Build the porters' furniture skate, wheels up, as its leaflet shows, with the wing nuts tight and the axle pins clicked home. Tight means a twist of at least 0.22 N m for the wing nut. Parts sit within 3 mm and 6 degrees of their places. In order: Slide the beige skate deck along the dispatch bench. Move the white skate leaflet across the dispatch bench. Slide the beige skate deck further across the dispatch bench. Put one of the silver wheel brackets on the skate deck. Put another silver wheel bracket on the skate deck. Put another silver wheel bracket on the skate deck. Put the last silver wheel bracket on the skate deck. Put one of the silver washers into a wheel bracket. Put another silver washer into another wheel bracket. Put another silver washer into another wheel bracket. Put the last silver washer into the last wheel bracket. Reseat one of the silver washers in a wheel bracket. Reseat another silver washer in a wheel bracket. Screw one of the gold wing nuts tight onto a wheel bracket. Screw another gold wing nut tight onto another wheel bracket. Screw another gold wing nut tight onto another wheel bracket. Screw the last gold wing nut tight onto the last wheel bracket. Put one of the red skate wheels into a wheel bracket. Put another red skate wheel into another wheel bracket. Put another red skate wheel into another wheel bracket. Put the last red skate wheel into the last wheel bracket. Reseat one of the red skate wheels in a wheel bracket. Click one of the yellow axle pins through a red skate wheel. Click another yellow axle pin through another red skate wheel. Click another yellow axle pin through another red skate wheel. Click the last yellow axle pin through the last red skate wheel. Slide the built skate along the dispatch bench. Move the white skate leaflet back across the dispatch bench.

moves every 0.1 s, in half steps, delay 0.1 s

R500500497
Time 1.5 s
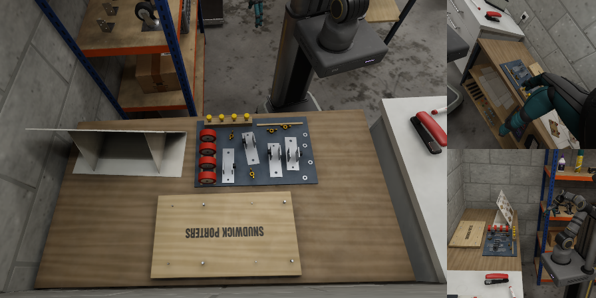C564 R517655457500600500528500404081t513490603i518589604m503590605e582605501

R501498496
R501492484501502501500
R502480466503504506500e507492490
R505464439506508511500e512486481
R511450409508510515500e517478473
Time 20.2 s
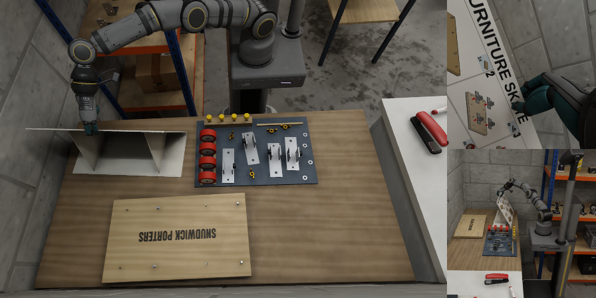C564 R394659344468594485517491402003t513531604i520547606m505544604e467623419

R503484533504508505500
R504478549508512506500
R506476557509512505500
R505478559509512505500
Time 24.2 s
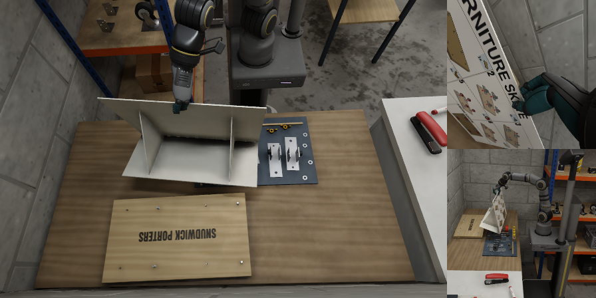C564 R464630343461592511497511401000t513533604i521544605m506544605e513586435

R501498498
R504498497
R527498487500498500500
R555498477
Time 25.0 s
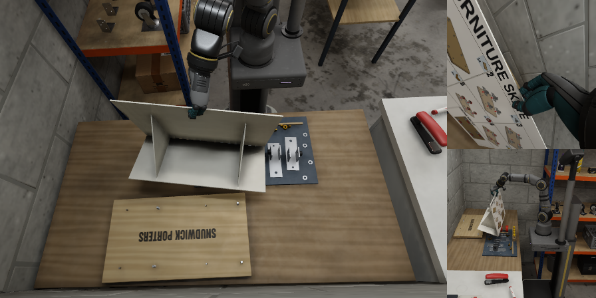C564 R477630338461592511498511401000t513533604i521544605m506544605e514586434

R598498463
R596498462
R596498462
R596498462
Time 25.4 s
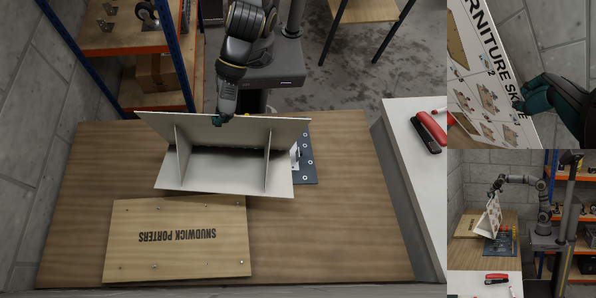C564 R490629333461591511499511401000t513533604i521544605m506544605e515587432

R598498463498498499500
R598498463
R598498463496496500500
R597498465
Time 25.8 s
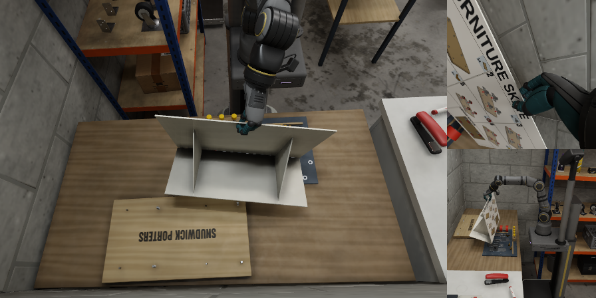C564 R505630328461592510499511401000t513533604i521544605m506544605e516588427

R597498465496496500500
R595498466494496499500t502512496i497493497m499494497e508514459
R590498466494496499500
R584498469494496499500
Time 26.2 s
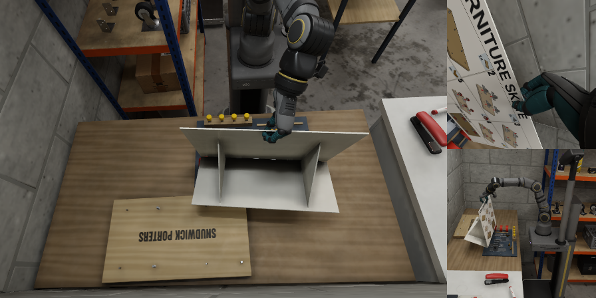C564 R519630322461592507501509400000t513533604i520544605m506544605e518590422

R578498471492496498500
R577498473492496498500
R575498474492496498500
R575498474491496500500
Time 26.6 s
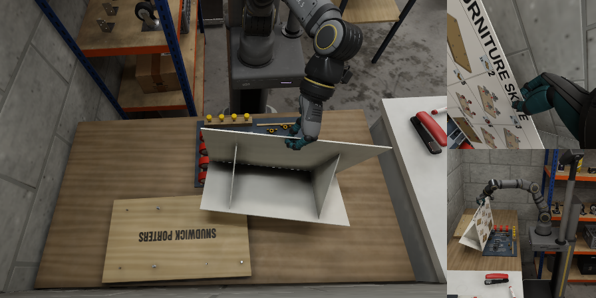C564 R533630317461592503504504400000t513533604i519544605m506543604e521593415

R570498474491496500500
R569498475491496500500
R564498477492496498500
R560498480494496499500
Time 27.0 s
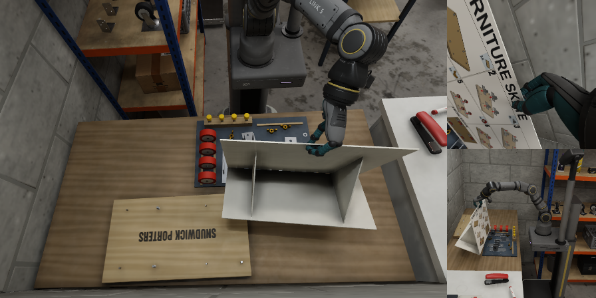C564 R542630313461592499505501400000t513533604i519544605m506544605e524596411

R555498481494496499500t501513495i499494497
R550498481494496499500
R548498482494496499500
R548498482494496499500
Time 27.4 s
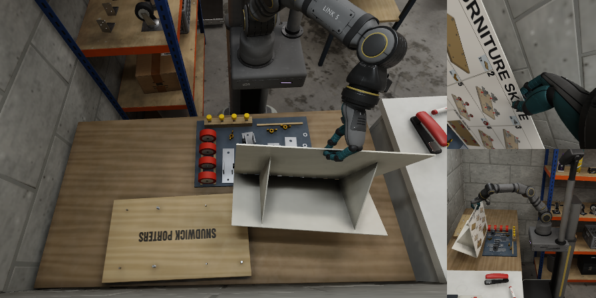C564 R551630310462592495507498400000t513533604i519544605m506544605e528599407

R548498482494496499500
R547498484
R547498484494498499500
R547498484494498499500
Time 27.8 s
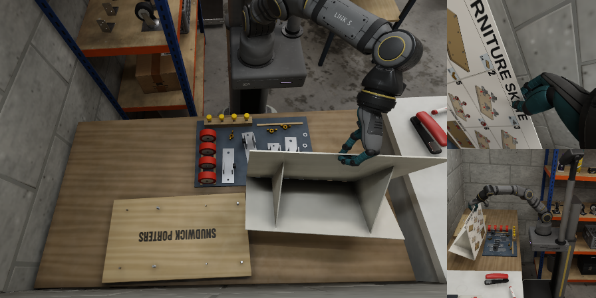C564 R558630307462592492509495401000t513533604i519544605m506544605e532603404

R547498484493498501500
R544498485
R532498487496498500500
hold
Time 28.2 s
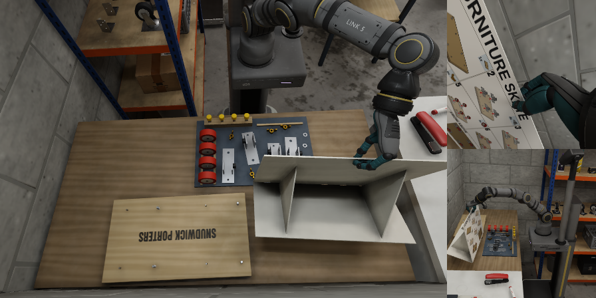C564 R566630304462592489510492401000t513533604i519544605m506544605e539609400

R506498497
Rt500512495i499494498
hold
hold
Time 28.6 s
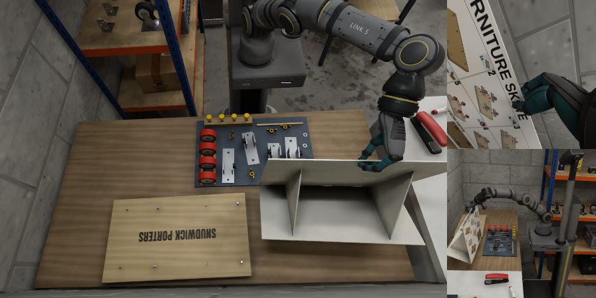C564 R567630304462592488510491401000t513533604i519544605m506544605e540610399

hold
hold
R496496503
R495496502
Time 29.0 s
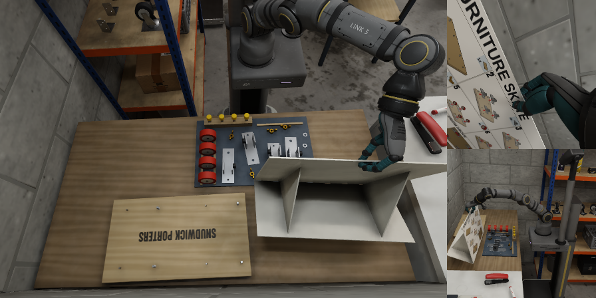C564 R567630304462592488510491401000t513533604i520544605m506544605e540610399

hold
hold
hold
R497512501500498500500
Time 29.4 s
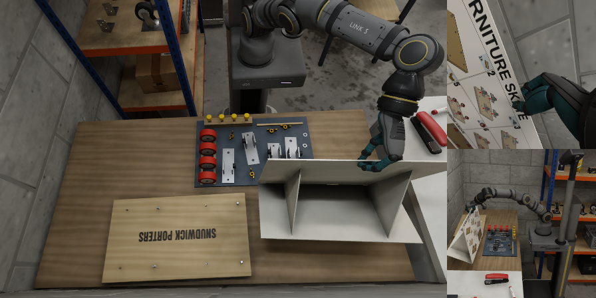C564 R567630304462592488510491401000t513533604i519544605m506544605e539610399

R498528499
R496540498500496500500
R497546496
R497548496498496499500
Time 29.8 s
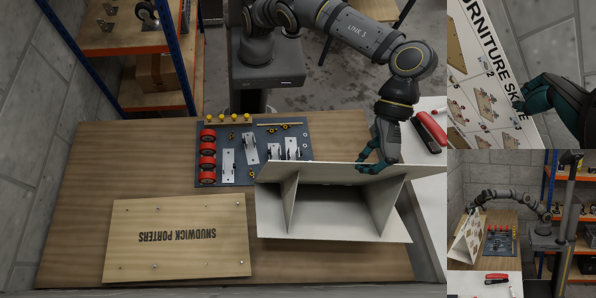C564 R567634303462592488511491401000t513533604i519544605m506544605e538608400

R499550497
R497550496498496499500
R497550496
R497550496498496499500
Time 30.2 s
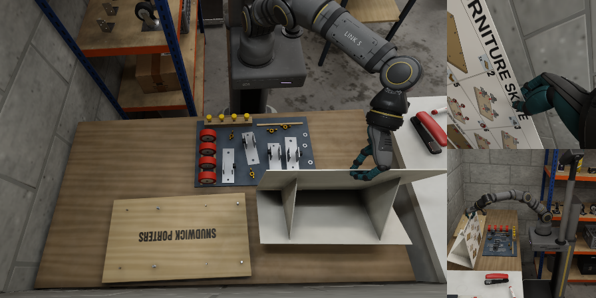C564 R567642303462592486513491401000t513533604i519544605m506544605e536607401

R497548496498496499500m499493496
R498544486496494498500
R498538474493490496500
R499530459490488497500
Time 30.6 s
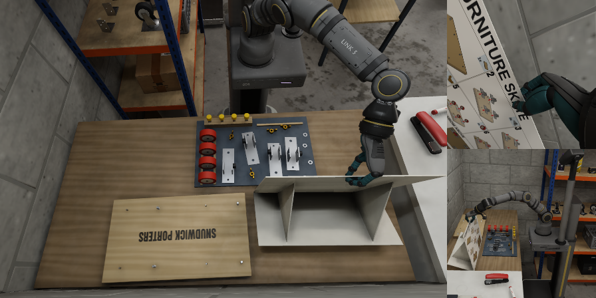C564 R567649301463592484515489402000t513533604i519544605m506544605e535606401

R499522450487484495500
R497516444487484495500
R497516444485484494500
R497518444485484494500
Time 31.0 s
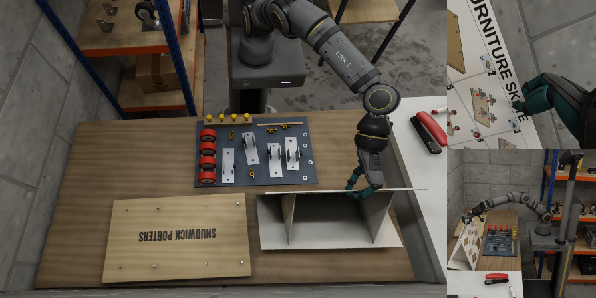C564 R567652294467591476522483404000t513533604i520545605m506544605e535609398

R498518447485484494500
R497518449486484493500
R497520449488486494500
R497520449488486494500
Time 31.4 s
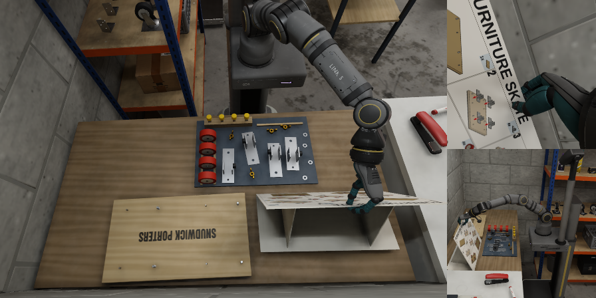C564 R567655286471590468529476407002t513532604i520549606m506544605e534613395

R498518452488486494500
R498514465488488496500
R498508478
R497502489
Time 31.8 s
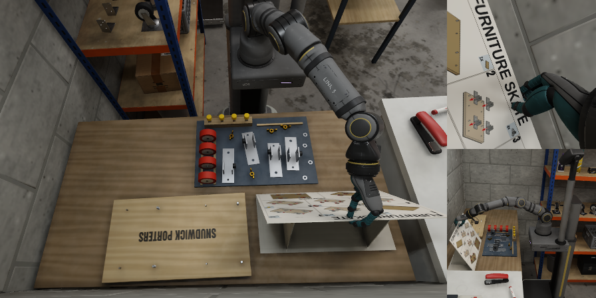C564 R567658279475589463533472410005t513530604i521551607m506545605e534619391

hold
R497498496496498498500
hold
R499500497t500511497i499489497m499495497
Rt500504499i500496499m500498499
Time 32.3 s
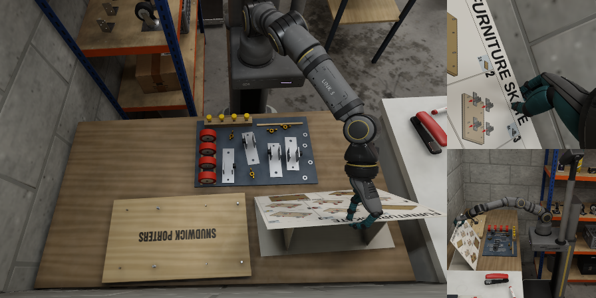C564 R567658279476589462534470411006t513530604i521551607m506545606e534620391

Rt500499500i499500500m500501500
Rt500499500i499501500m500501500
Rt500498500i499501500m500502500
Rt500497500i499501499m500502499
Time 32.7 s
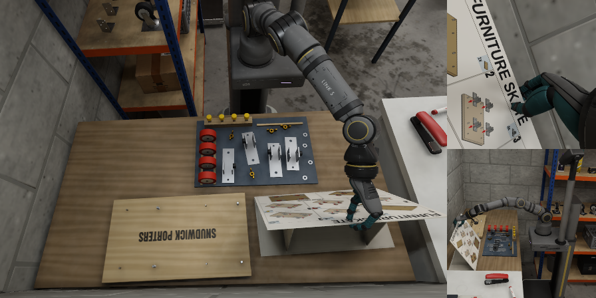C564 R567658278476589461534470411009t513529604i521554607m506547606e534620391

R499494502t500494500i499505499m500507499
R504478509t500487500i499509498m500514499
R509458518t500484500i500512498m500518499e493478510
R512442524t500487500i500510499m500514500
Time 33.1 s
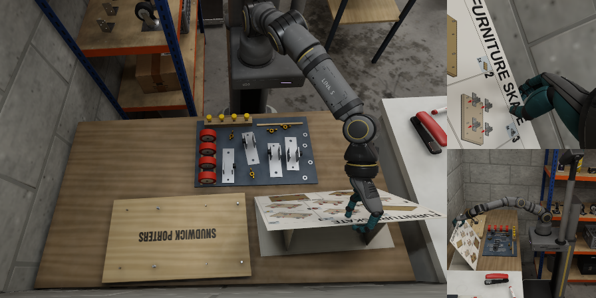C564 R567657279477589460534469411027t513520604i520560606m506558605e533619391

R511434531t500494500
R504436545i500502500m500502500
R492444563
R476462589
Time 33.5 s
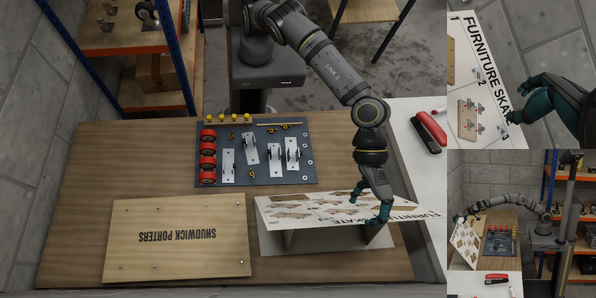C564 R569648284477589460534469411044t513511604i520568605m506568605e532614394

R465478610
R459492625
R456498632
R455502634
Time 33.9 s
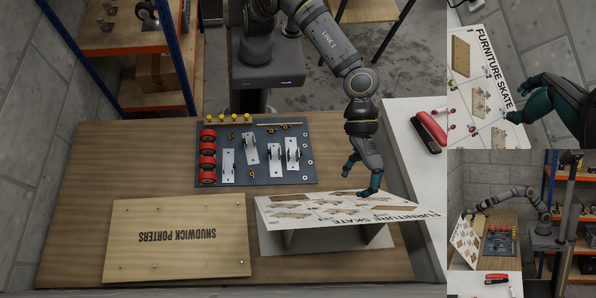C564 R565644299477588459534468412044t513511604i520568605m506568605e528599407

R455502634
R457500629
R460498615
R471498582
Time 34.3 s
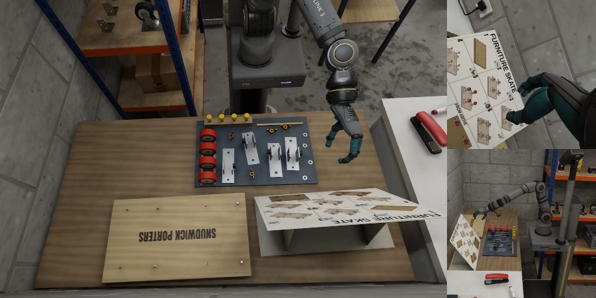C564 R559644319477588459534468412044t513511604i520568605m506568605e525588426

R482498547502500501500
R493500519
hold
hold
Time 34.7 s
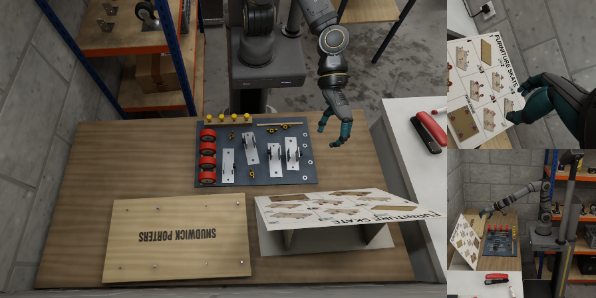C564 R556644327477589460534469411044t513511604i520568605m506568605e524586436

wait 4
R501500498
hold
hold
hold
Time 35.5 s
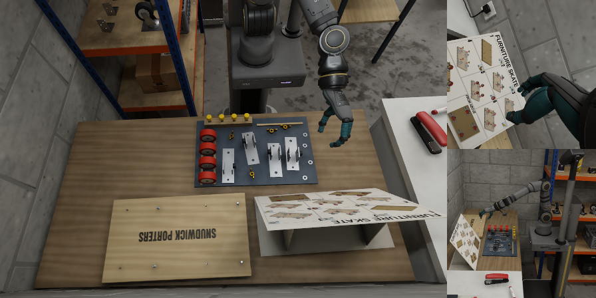C564 R556644327477589460534469411044t513511604i520568605m506568605e524586436

hold
B501495500
B502483500
B503469500
B504461500
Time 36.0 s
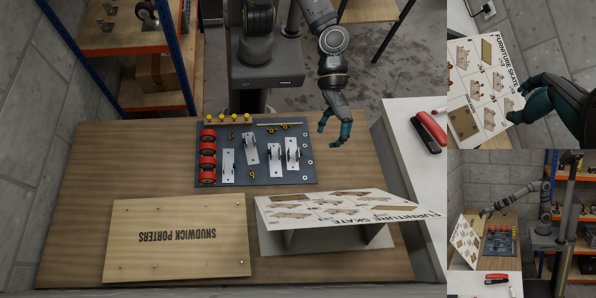C564 R555644327476589460535469411044t513511604i520568605m506568605e521586436

B504464499
R501500498 B503478500
hold
hold
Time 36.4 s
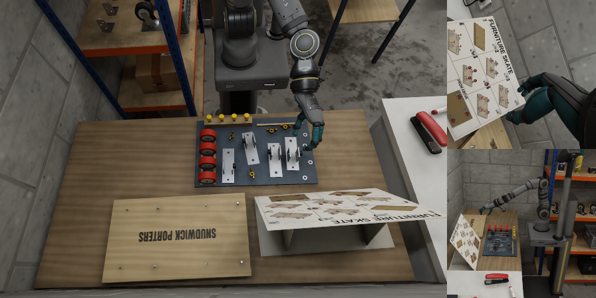C564 R539644325477589460534469411044t513511604i520568605m506568605e507586434

hold
hold
hold
R498502499
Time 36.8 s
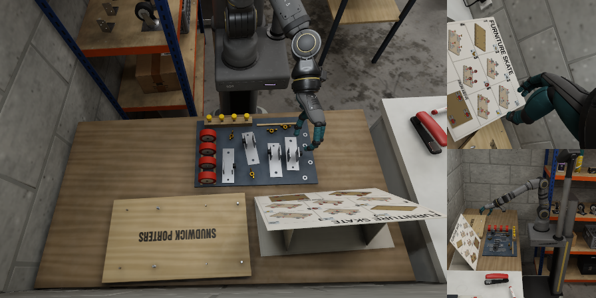C564 R541644325477589460534469411044t513511604i520568605m506568605e508586434

R500512500e500512500
R498526499e500526500
R498542499e500542500
R498556499e501552498
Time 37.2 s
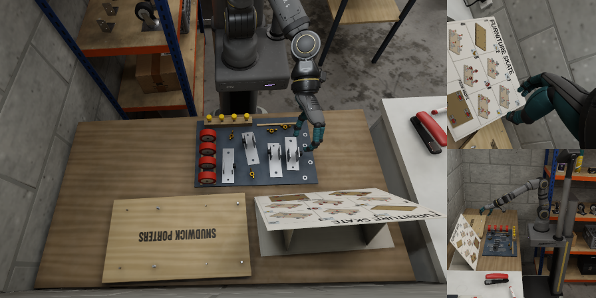C564 R541646325477589460534469411044t513511604i520568605m506568605e508588434

R498566499e500558496
R498568499e500560496
R498566499e501560498
R498562499e501560498
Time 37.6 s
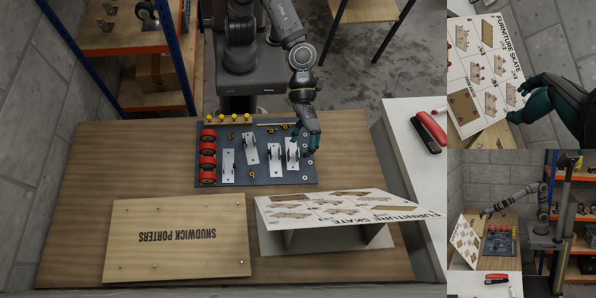C564 R540655325476589460534469411044t513511604i520568605m506568605e508597434

R500560500e500560500
R500558500e500560500
R498558499e500560500
R498558499e500560500
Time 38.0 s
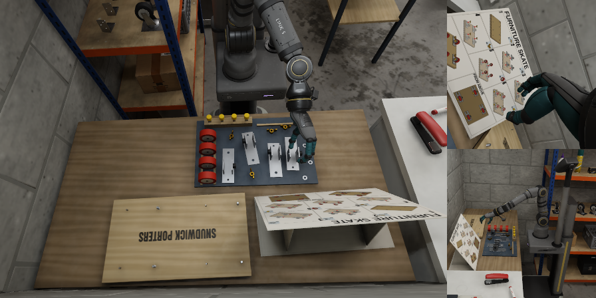C564 R541665325477589460534469411044t513511604i520568605m506568605e508606434

R498560499e500560500
R498560499e500560500
R498560499e500560500
R498560499e500560500
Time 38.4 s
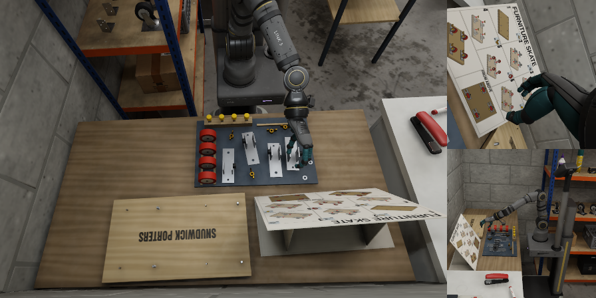C564 R541673325477589460534469411044t513511604i520568605m506568605e508613434

R498558499e500560500
R498556499e500560500
R498554499e499560502
R498548499e500560504
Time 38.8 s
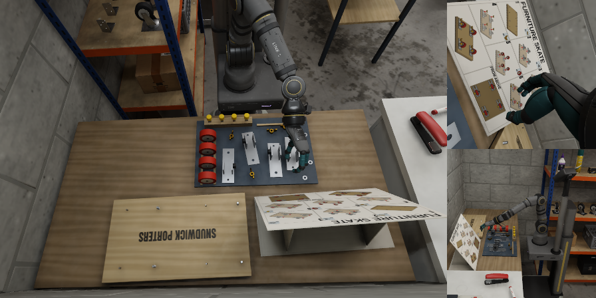C564 R540682325477589460534469411044t513511604i520568605m506568605e508622434

R500536500e500548504
hold
hold
hold
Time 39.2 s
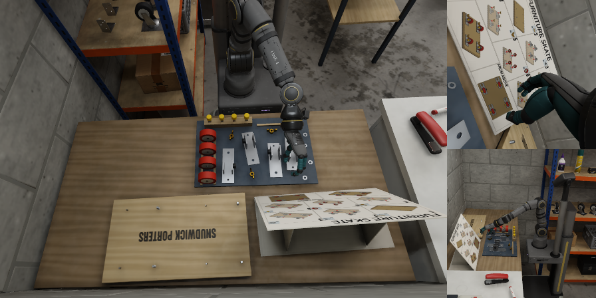C564 R541688325477589460534469411044t513511604i520568605m506568605e508630434

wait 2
Rt500499500i500501500
Rt500494501i500507502m499504501
Rt500487500i499514501m499512501
Rt500482499i498517499m498518500
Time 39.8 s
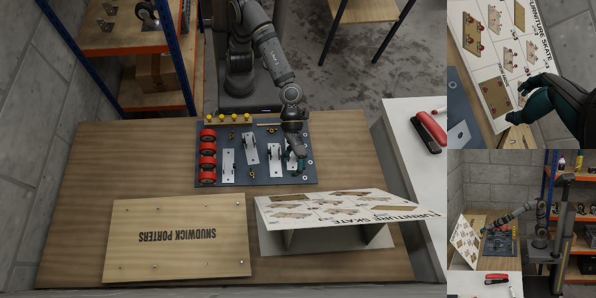C564 R541688325477589460534469411057t513505605i520576607m505572606e508630434

Rt500484498i498513497m498517499
Ri499507498
hold
hold
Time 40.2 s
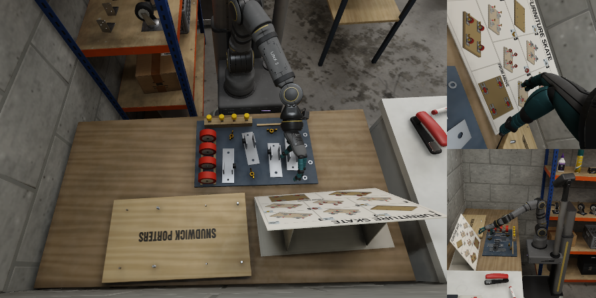C564 R541688325477589460534469411081t513489603i518589604m503589605e508630434

R493498501501500498500
R461492509505504494500
R421486522512506486500
R379486536518510478500
R352488545521514473500
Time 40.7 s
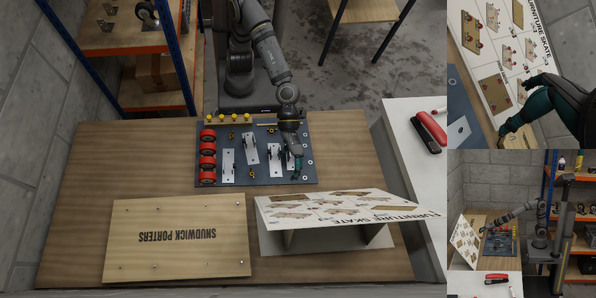C564 R534687327479591464532471410081t513489603i518589604m503589605e507629439

R336492550524516467500
R328494552523516465500
R326496553524514463500
R323496554524514463500
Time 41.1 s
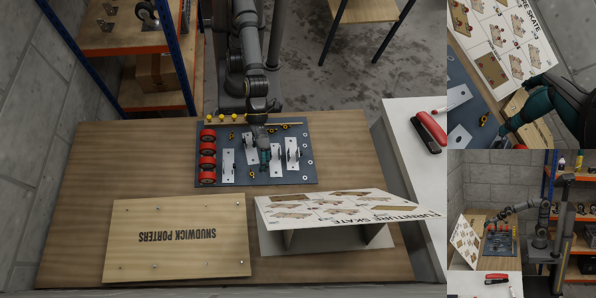C564 R510686335491597476519478404081t513489603i518589604m503589605e502629448

R323498554526514464500
R320500555526516464500
R323514554525516466500
R327532554525514466500
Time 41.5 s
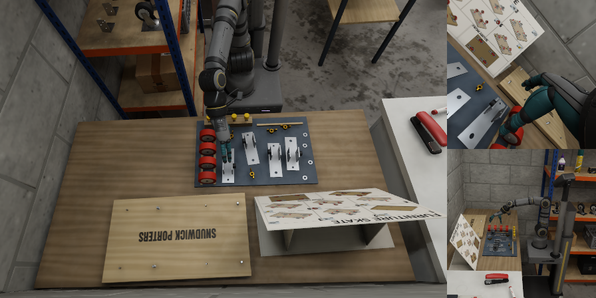C564 R487686343507599487510487401081t513489603i518589604m503589605e500629448

R342566548521514468500
R361598542517512473500
R393616532513510480500e486524380
R424620524507508486500
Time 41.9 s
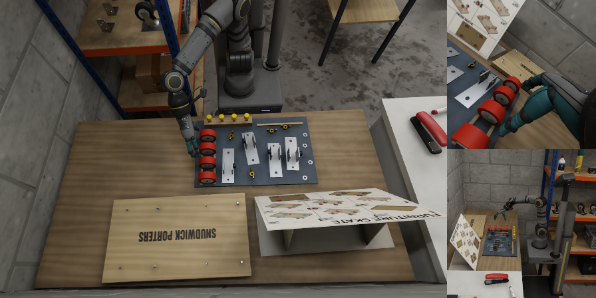C564 R464694351524597498501497400081t513489603i518589604m503589605e498630436

R456590515
R476556508
hold
hold
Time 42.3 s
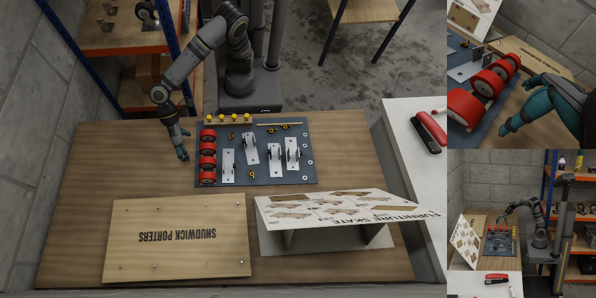C564 R454709354530595500498501400081t513489603i518589604m503589605e496633423

hold
hold
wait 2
R503498499
hold
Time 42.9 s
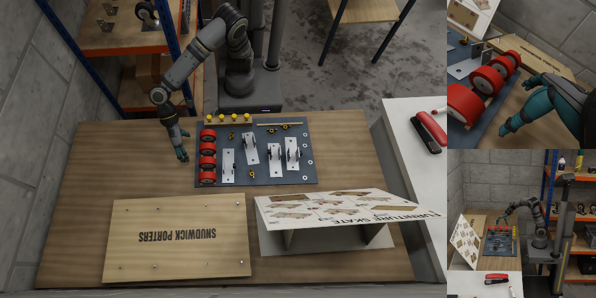C564 R454710355529596500498501400081t513489603i518589604m503589605e496634422

hold
hold
R500500500
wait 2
R500520500503500499500
R500540500
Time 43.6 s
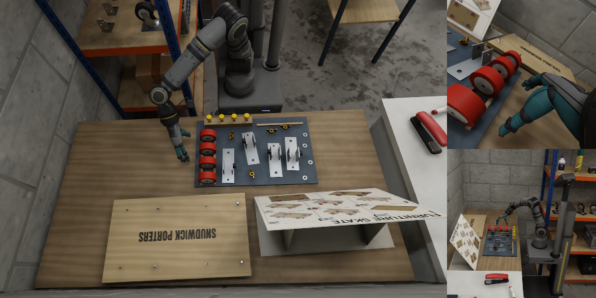C564 R454710355529596500498501400081t513489603i518589604m503589605e496634422

R503556499
R507558499
R524544501
R545526501
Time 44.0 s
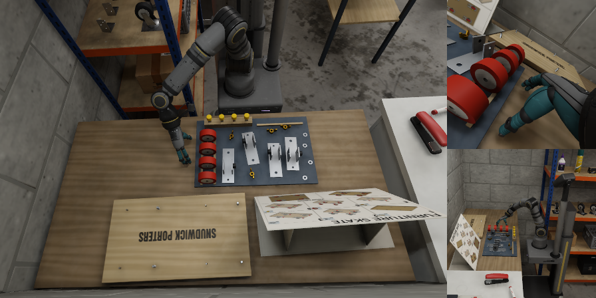C564 R455718355530595501498502400081t513489603i518589604m503589605e495635418

R567512501
R582508502
R594508502m501498501
R600510503t505503502
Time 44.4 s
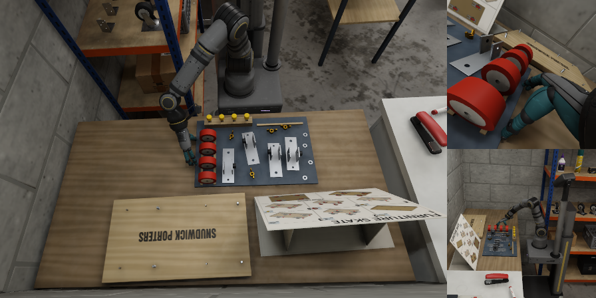C564 R462719355529596500497501400081t510487602i518590604m499591604e498632425

R610510501t503503501m507497502
R612510502t504503501m508495502
R609510503m509494503
R608510505t505503502i500498501m509493503
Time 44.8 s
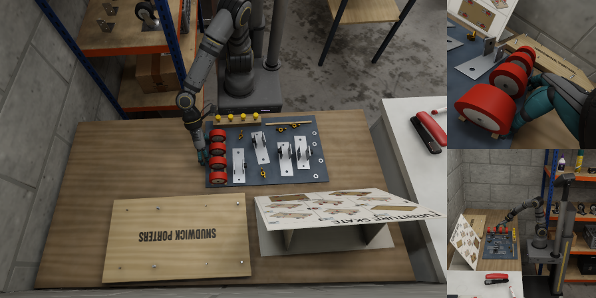C564 R476719355529596499496501400081t511488602i518590604m498593604e499630434

R608510505t505504502m510492503
R610510506
R611510504i499498500m508491502
R610510506t505504501m508490502
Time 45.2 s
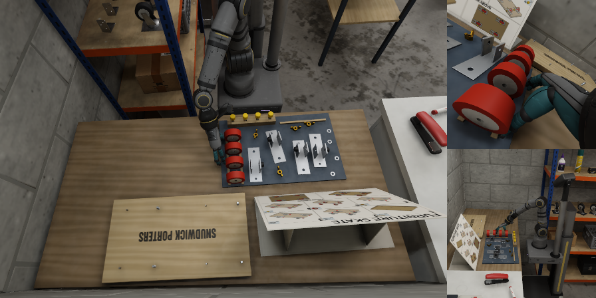C564 R488719355529596499496501400081t512488603i519589604m500594605e500629440

R608510505t505505502i498499500m508489502
R604510505m509489502
R581508504t505506502m509488502
Rt505507502
